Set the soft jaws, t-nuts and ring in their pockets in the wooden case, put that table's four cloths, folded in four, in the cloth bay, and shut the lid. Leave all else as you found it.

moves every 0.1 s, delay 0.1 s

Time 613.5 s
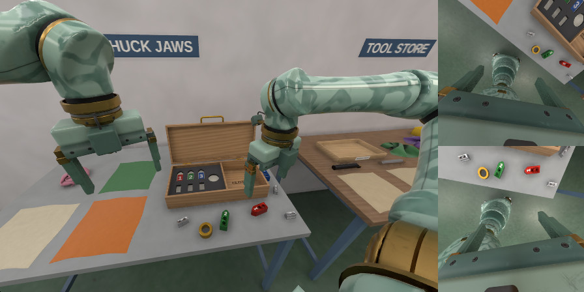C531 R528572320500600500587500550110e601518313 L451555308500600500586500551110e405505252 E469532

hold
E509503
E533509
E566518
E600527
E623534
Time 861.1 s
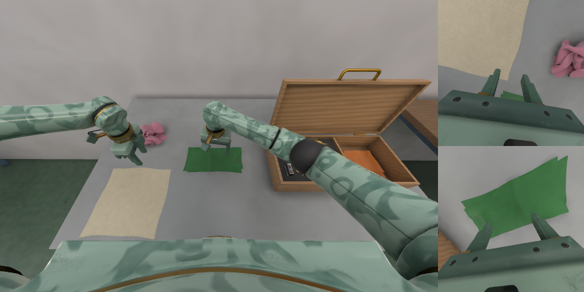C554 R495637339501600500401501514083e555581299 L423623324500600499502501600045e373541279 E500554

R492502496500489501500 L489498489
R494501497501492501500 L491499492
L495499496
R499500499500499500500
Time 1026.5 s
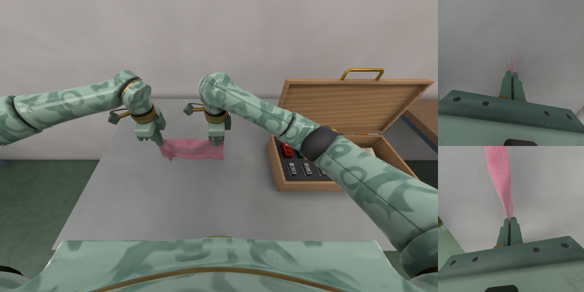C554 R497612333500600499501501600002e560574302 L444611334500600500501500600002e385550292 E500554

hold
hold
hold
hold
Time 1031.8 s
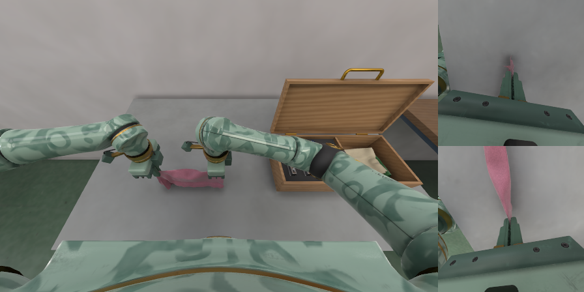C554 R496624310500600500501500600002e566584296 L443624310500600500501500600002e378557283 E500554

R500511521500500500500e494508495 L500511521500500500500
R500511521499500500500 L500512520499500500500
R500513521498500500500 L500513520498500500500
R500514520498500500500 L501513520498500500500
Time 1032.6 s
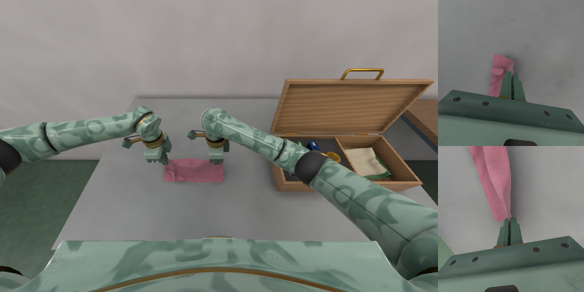C554 R496635327501600492501508600002e558588294 L444636327500600492502508600002e387562291 E500554

R500515517497500501500 L500515516497500500500
R499515517497500500500 L501515516497500500500
R500514516497500500500 L501515515496500500500
R500513515497500500500 L500513514496500500500
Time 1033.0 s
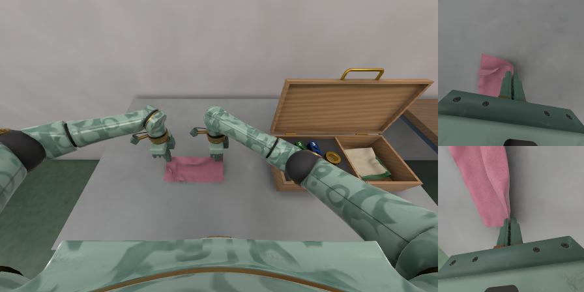C554 R497642333500599487501513599002e552587294 L444642334500599487502513599002e394565295 E500554

R500511514498501500500 L500511512
R499508512498501500500 L500509511498500500500
R499506509 L500507509
R500505507 L500505507
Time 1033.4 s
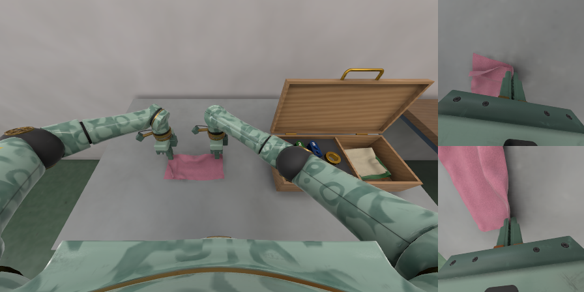C554 R496646338500598483501517598002e546584296 L444646339500599483502517599002e400567297 E500554

L500503503500500501500
R500500501500500501500
L500499499500500500500
hold
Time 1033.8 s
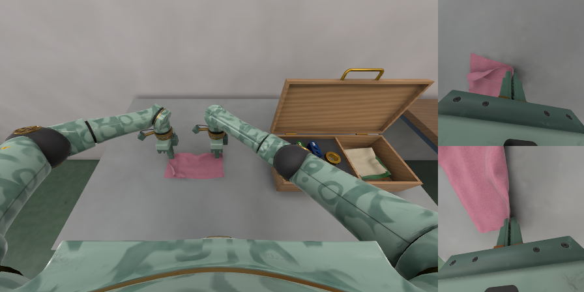C554 R497647339500598483501517598002e545583296 L444647340499599483501517599002e401567298 E500554

hold
L500500500500500500522
hold
hold
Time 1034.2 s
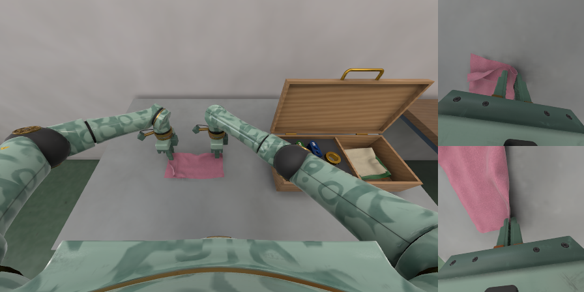C554 R497647339500598483501517598002e545583296 L444647340499598483501517598024e401567298 E500554

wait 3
L501495500501500500500
L501490500502500500500
L501488500504500500500
L503487499505500500500
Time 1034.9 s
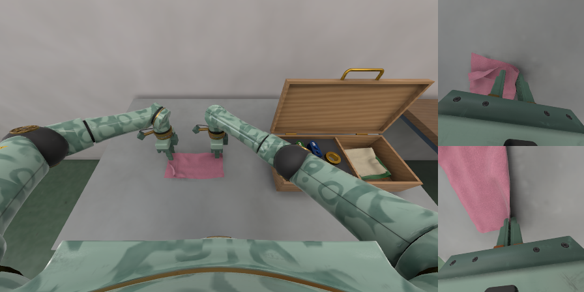C554 R497647339500598483501517598002e545583296 L444645340499599484501516599024e400566298 E500554

L506488498506497500500
L510490495507494500500
L513494492507490500500
L516497489506487500497
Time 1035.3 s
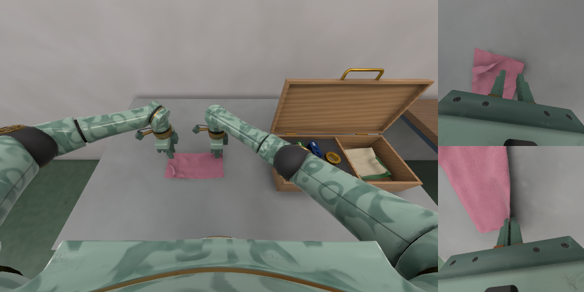C554 R497647339500598483501517598002e545583296 L447641339500600494496506600024e395565295 E500554

L517501487504486500500
L516504485503486501500
L514506484501486501500
L512507484500487500500
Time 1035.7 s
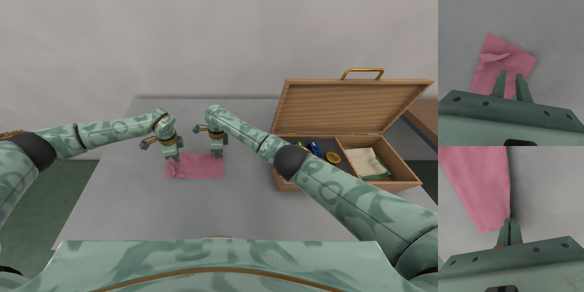C554 R497647339500598483501517598002e545583296 L454641333500600500475500597021e396568294 E500554

L508509486500489500500
L505510488500491500500
L500509490500494500500
L496508492
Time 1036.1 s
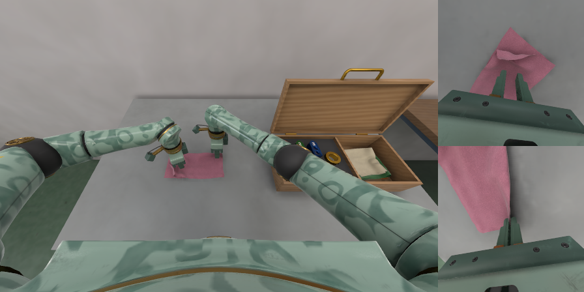C554 R497647339500598483501517598002e545583296 L457645328500600500462500592021e397571293 E500554

L492506494500499500500
L491504495
L490503495
L488502495
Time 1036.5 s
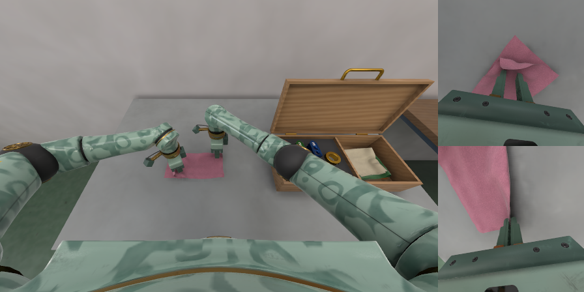C554 R497647339500598483501517598002e545583296 L453648326500600500459500591021e393573290 E500554

L488500495500500500497
L488500495
L489501495
L489501495
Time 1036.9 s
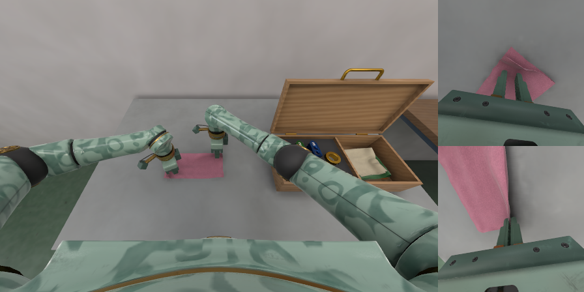C554 R497647339500598483501517598002e545583296 L448648324500600500459500591018e389572287 E500554

L491500495
L492501496
L494502497
L496502498500500500503
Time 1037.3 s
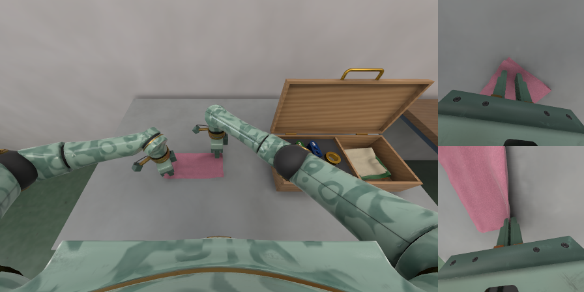C554 R497647339500598483501517598002e545583296 L445649322500600500459500591018e387571285 E500554

L497502498
hold
L499501499500500500497
hold
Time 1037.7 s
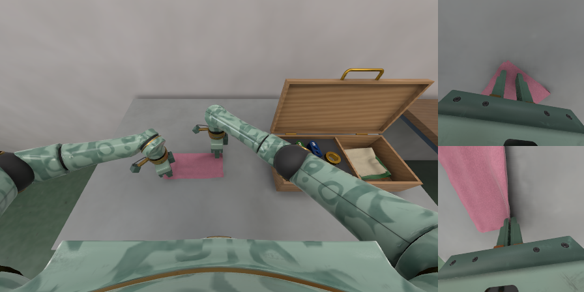C554 R497647339500598483501517598002e545583296 L444649322500600500459500591021e386571285 E500554

hold
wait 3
L499498499
L499495499
L498491499500500500503
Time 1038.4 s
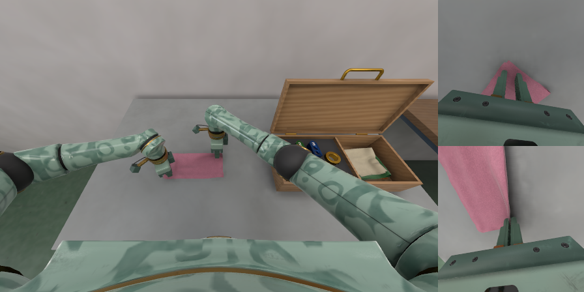C554 R497647339500598483501517598002e545583296 L443649321500600500459500591018e386571284 E500554

L496488500
L492485500500501500500
L489483501500503500500
L484481501500506500500
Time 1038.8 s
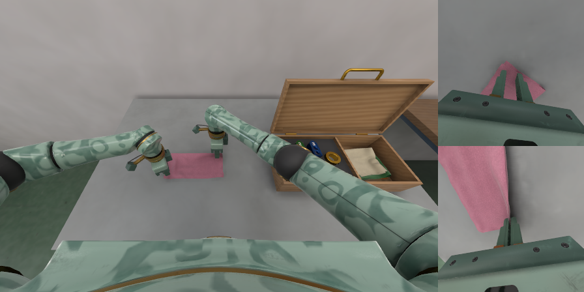C554 R497647339500598483501517598002e545583296 L441644321500600500460500592021e383567283 E500554

L480480502500508500500
L477480503499508500500
L476481503500508500504
L473482503500509500500
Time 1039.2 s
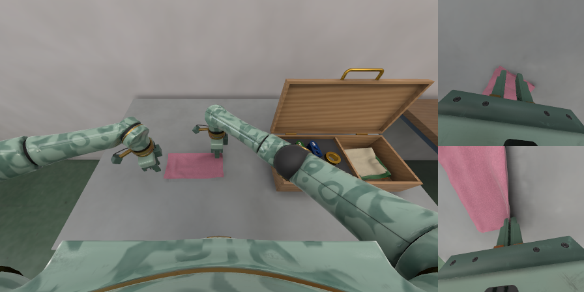C554 R497647339500598483501517598002e545583296 L432636323500600500470500596023e377560279 E500554

L472484502500509500500
L470486502500508500500
L470488502500508500504
L472490502500507501500
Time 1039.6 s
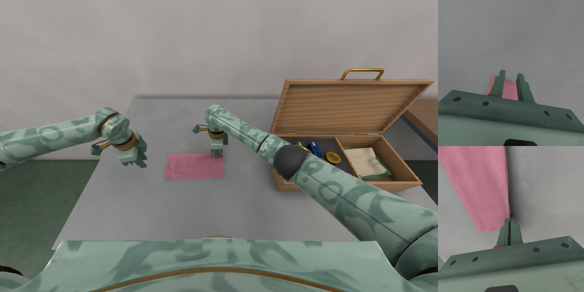C554 R497647339500598483501517598002e545583296 L420629324501600500483500598029e371555273 E500554

L475492502500507501500
L478493501499505500500
L482494501499504500500
L490496501
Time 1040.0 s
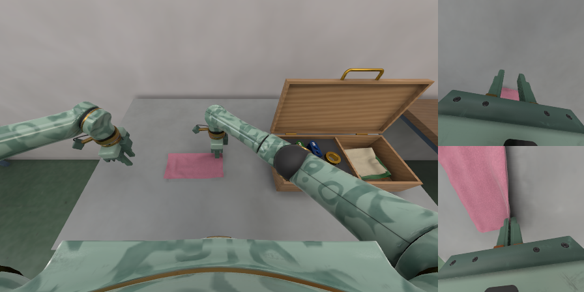C554 R497647339500598483501517598002e545583296 L410626325500600499492501600029e368551269 E500554

hold
hold
hold
R500499500500500500524
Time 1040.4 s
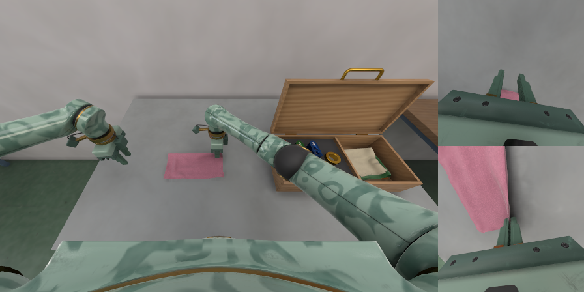C554 R497647339500598483501517598002e545583296 L408625325500600499493501600029e368551269 E500554

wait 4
L500500499
hold
hold
hold
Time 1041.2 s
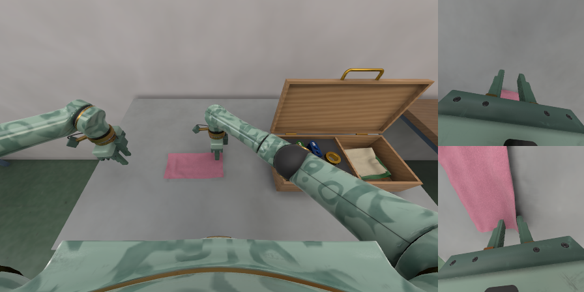C554 R497647339500598483501517598026e545583296 L408625325500600499493501600029e368551269 E500554

R500496499502500500500
R500491500503500500500
R500488500504500500500
R499487500505501500505
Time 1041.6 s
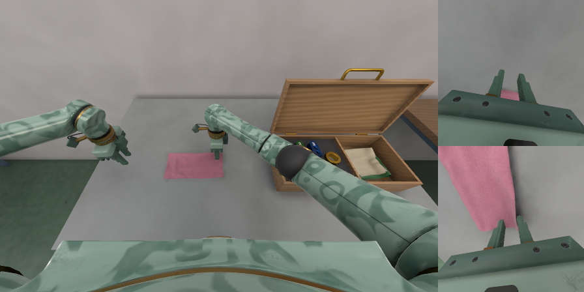C554 R497644340500599487501513599026e548584296 L408625325500600499493501600029e368551269 E500554

R496487499505504499500
R495487499505508499505
R492487498505512499500
R491489497504515500505
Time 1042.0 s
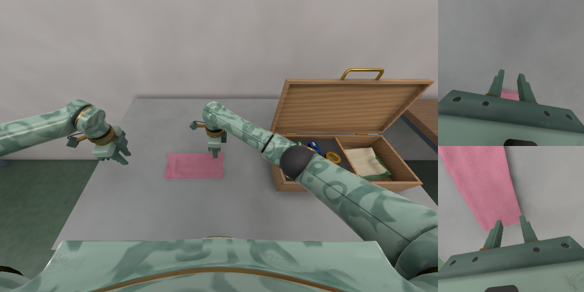C554 R494639339500600494512506599036e550584296 L408625325500600499493501600029e368551269 E500554

R489489497503516500500
R490491497503516500505
R489492496503516499500
R490495496502517499505
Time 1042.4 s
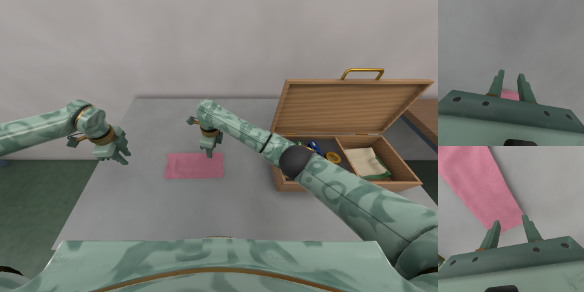C554 R490635339500600499533501595046e549584296 L408625325500600499493501600029e368551269 E500554

R490497496501517500500
R491499496501516500505
R491501496500516500500
R491502496500517500505
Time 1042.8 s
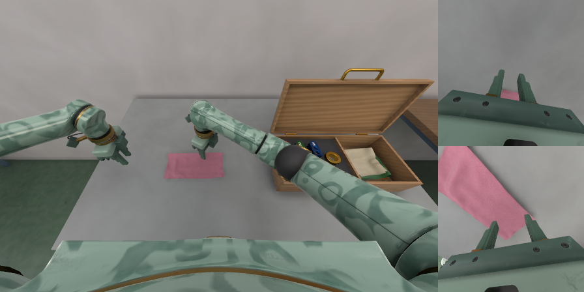C554 R486634337501600500554499584056e546584296 L408625325500600499493501600029e368551269 E500554

R490502496500517501500
R490502496500516501505
R491502496500517500500
R491502495500517500505
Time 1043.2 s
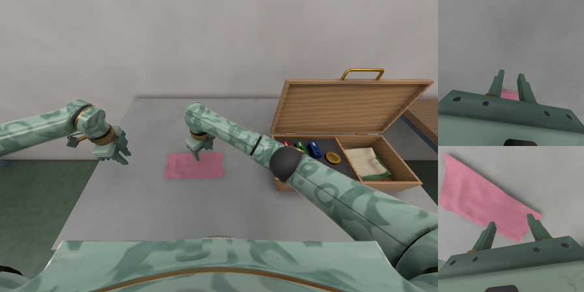C554 R482635336500600500573500568066e542584295 L408625325500600499493501600029e368551269 E500554

R491501495500517500500
R491501496500516500505
R491502496500516500500
R491502496501517501505
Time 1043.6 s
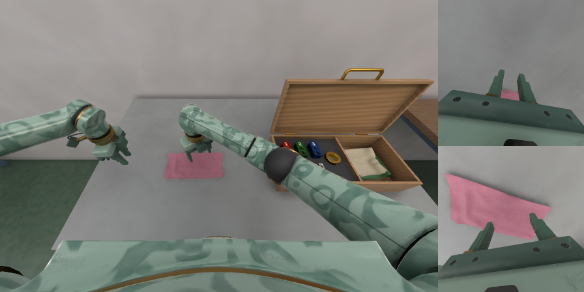C554 R478636334501600499589499545076e537583294 L408625325500600499493501600029e368551269 E500554

R490502495501517501500
R491504496500517500503
R491506496500517500500
R491508496500516500500
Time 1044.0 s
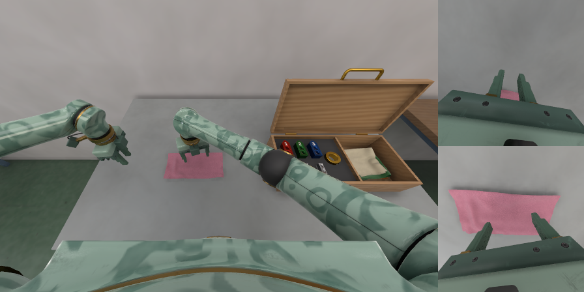C554 R474638332501600500598499522084e534584292 L408625325500600499493501600029e368551269 E500554

R493509496500515501500
R494510497500513501500
R495510497500510500500
R496509497501507500500
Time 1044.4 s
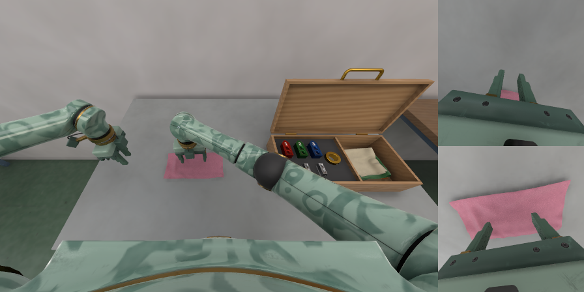C554 R471642331500600499600500504084e531584291 L408625325500600499493501600029e368551269 E500554

R497505498501504500500
hold
hold
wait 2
R502506499500500501500
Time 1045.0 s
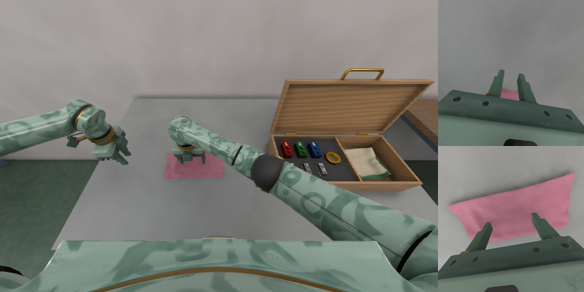C554 R470644330501600500600499499084e530584290 L408625325500600499493501600029e368551269 E500554

R503512498
R503514499
R501510499
R500508499
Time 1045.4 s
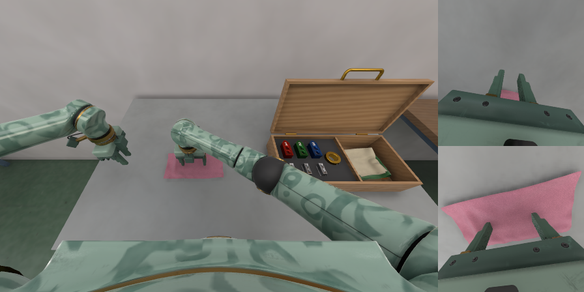C554 R471649330500600500600500499084e530586289 L408625325500600499493501600029e368551269 E500554

R500506499
R500503500
hold
hold
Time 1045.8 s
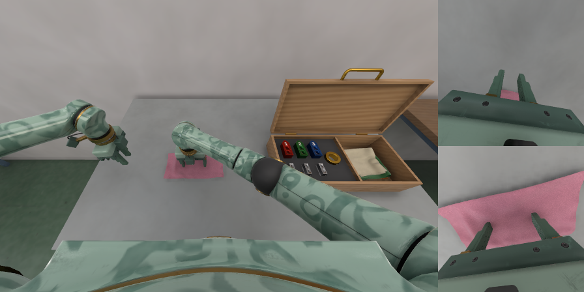C554 R471650330500600500600500499084e529586289 L408625325500600499493501600029e368551269 E500554

R501502500500501500490
R501502500500501500490
R501502500500500500490
hold
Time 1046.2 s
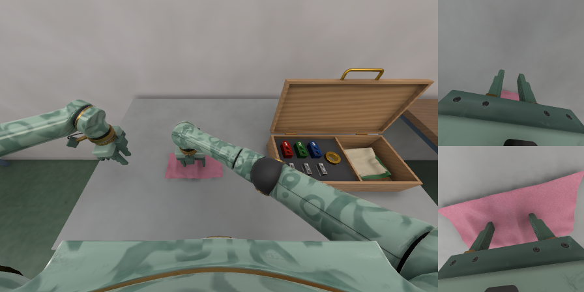C554 R471650330500600500600500498073e530586289 L408625325500600499493501600029e368551269 E500554

R501502500500500500503
R501502500500500500493
hold
hold
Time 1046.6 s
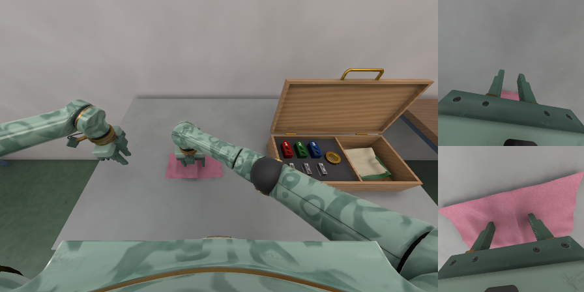C554 R471650330500600500600500499066e529586289 L408625325500600499493501600029e368551269 E500554

hold
R501502499500500500491
hold
hold
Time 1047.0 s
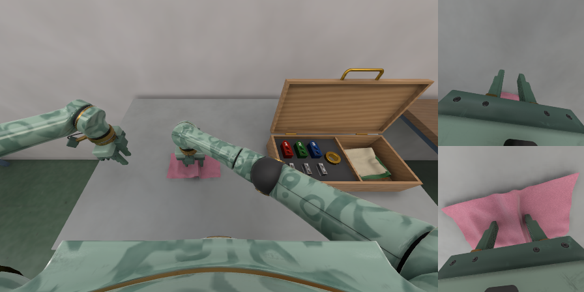C554 R471650330500600500600500499058e529586289 L408625325500600499493501600029e368551269 E500554

R501502499500500500493
hold
hold
R501502500500500500490
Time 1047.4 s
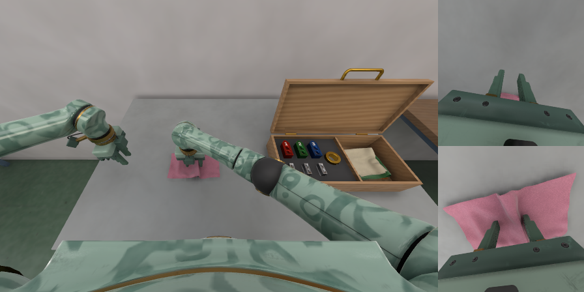C554 R471650330500600500600500499051e530586289 L408625325500600499493501600029e368551269 E500554

R501502500500500500490
R501502500500500500494
hold
hold
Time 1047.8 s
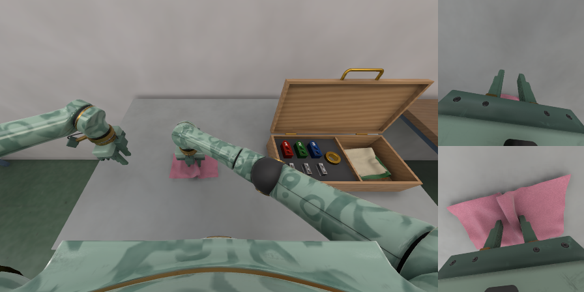C554 R471650330500600500600500499036e530586289 L408625325500600499493501600029e368551269 E500554

hold
R501502500500501500490
R501502500500501500490
R501502499500500500503
R501502499500500500493
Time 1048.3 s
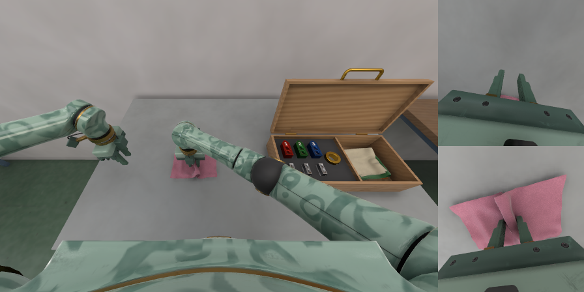C554 R471650330500600500600500498029e530586289 L408625325500600499493501600029e368551269 E500554

R501502500500500500490
hold
hold
hold
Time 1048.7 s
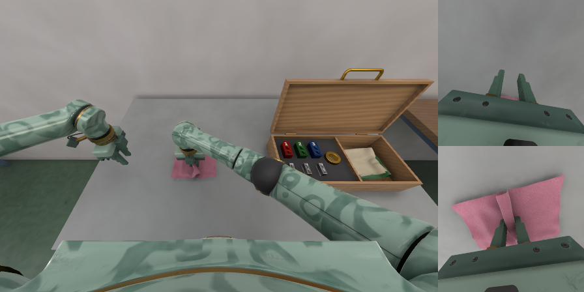C554 R471650330500600500600500498019e530586289 L408625325500600499493501600029e368551269 E500554

R501502499500500500492
hold
hold
hold
R500502500500500500494
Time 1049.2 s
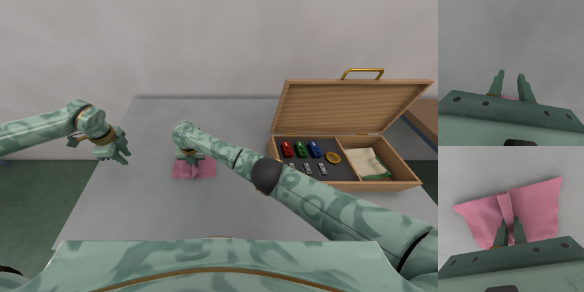C554 R471650330500600500600500498012e530586289 L408625325500600499493501600029e368551269 E500554

R500502500500500500494
R500502499500500500495
R501502499500500500495
R501502499500500500495
hold
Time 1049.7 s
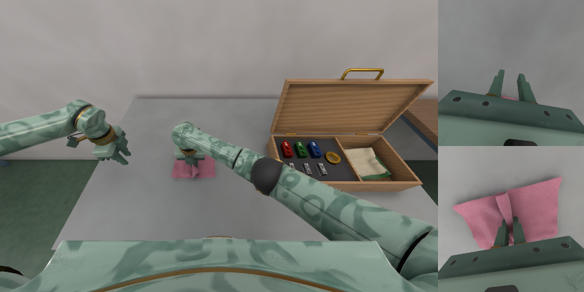C554 R471650330500600500600500498010e530586289 L408625325500600499493501600029e368551269 E500554

hold
R501498500
R501494499
R500489500
R500486499
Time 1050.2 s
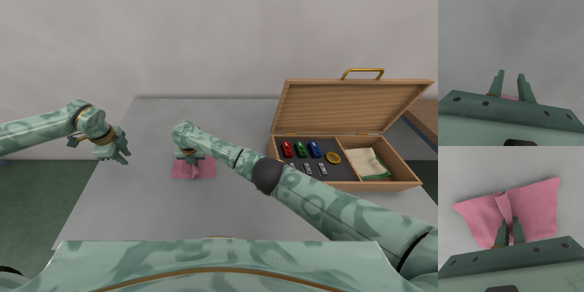C554 R471648330500600500600500498010e531586289 L408625325500600499493501600029e368551269 E500554

R500484499
R501482499
R501480500
R501479500
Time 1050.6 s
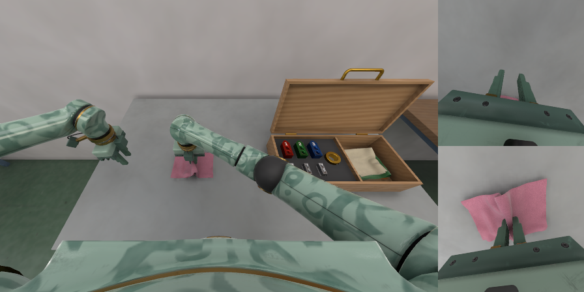C554 R471641330499600500600501498010e532586290 L408625325500600499493501600029e368551269 E500554

R500477500
R501476500
R501475499
R501475499
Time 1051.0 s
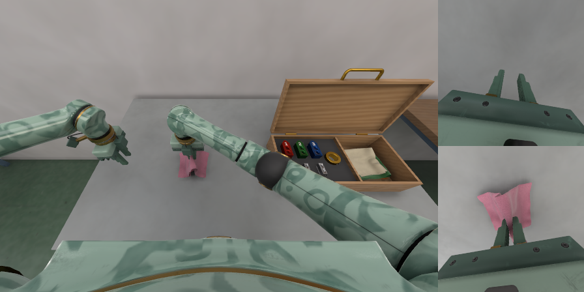C554 R471631330499600500600501498010e533584292 L408625325500600499493501600029e368551269 E500554

R501475499
R501474499e502488509
R502474500e506484513
R503474500e508480516
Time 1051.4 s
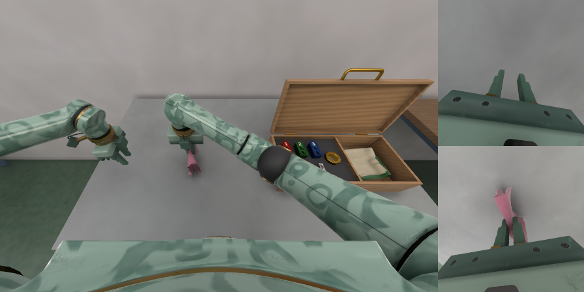C554 R472620330500600501600500498010e534579295 L408626325500600499493501600029e368551269 E500554

R504475499e509479516
R505475499e509480514
R505477500e508481513
R505479500499500500500e509480512
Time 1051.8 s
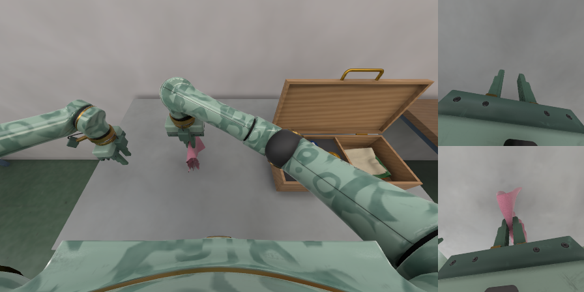C554 R473611330499600501600501498010e537573300 L408626325500600499493501600029e368551269 E500554

R505482500e507482510
R504485499
R502492499
hold
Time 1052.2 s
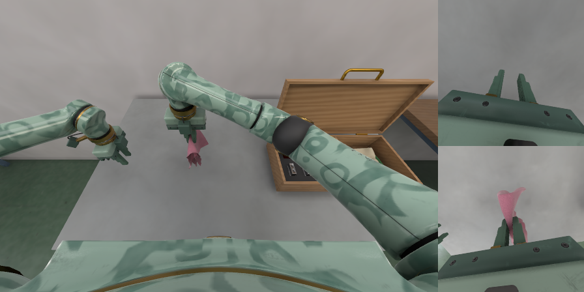C554 R475604330499600500600501498010e540566304 L408626325500600499493501600029e368551269 E500554

hold
hold
hold
hold
